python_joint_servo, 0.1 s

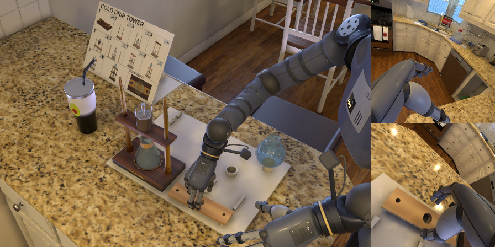R joints 41 19 -61 91 45 -60 -1, 508 30 64, -1 0 -100, 54 84 -1, 63, tips 15 8 124, 23 86 125, 6 86 125, -10 40 66, -22 39 60. L joints 9 49 35 140 53 -92 85, 451 368 438, 63 -50 -59, -65 -76 -5, 96, tips 15 12 123, 21 -106 124, 4 -106 125, -13 -107 122, -28 -104 102. Torso joints 887. Base. Camera 552 806 1110, 1 -73 -69, -100 -1 0
right.servo_j([0.711, 0.334, -1.063, 1.592, 0.779, -1.047, -0.011])
right.gripper.move(0.063)
right.move_thumb(0.015, 0.008, 0.124)
right.move_index(0.023, 0.086, 0.125)
right.move_middle(0.006, 0.086, 0.125)
right.move_ring(-0.010, 0.040, 0.066)
right.move_little(-0.022, 0.039, 0.060)
left.servo_j([0.157, 0.854, 0.619, 2.445, 0.925, -1.610, 1.478])
left.gripper.move(0.096)
left.move_thumb(0.015, 0.012, 0.123)
left.move_index(0.021, -0.106, 0.124)
left.move_middle(0.004, -0.106, 0.125)
left.move_ring(-0.013, -0.107, 0.122)
left.move_little(-0.028, -0.104, 0.102)
torso.move(0.887)
base.move(0.000, 0.000, 0.000)

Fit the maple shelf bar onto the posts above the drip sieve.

right.servo_j([0.704, 0.335, -1.065, 1.583, 0.777, -1.035, -0.017])
right.move_middle(0.006, 0.087, 0.125)
right.move_little(-0.021, 0.039, 0.060)
left.servo_j([0.158, 0.854, 0.617, 2.446, 0.925, -1.610, 1.480])
